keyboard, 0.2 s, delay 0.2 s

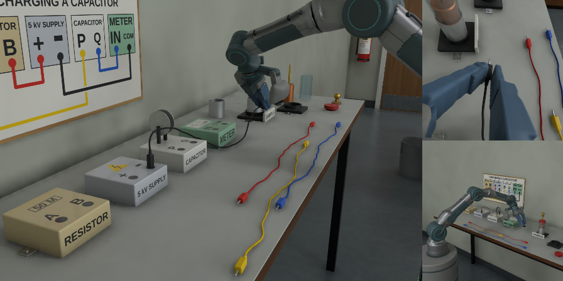R 180 301 1328, 38 76 52, 74 8 -66, 10. Base. Camera 1237, 0 31 95, 100 -1 0

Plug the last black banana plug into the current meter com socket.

> a12 r9 s7 k2 e5 j6 x10
